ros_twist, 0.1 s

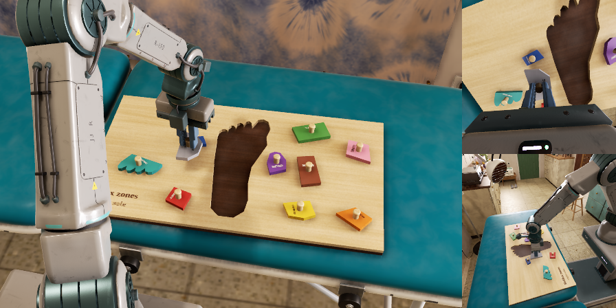R 553 3 808, 0 0 -100, -14 -99 0, 13. Camera -279 -288 1733, 65 15 -74, 21 -98 -1

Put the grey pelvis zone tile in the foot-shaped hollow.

twist: {linear: {x: -0.139, y: -0.138, z: -0.002}, angular: {x: 0.00, y: 0.00, z: -1.86}}
gripper: {position: 0.000}
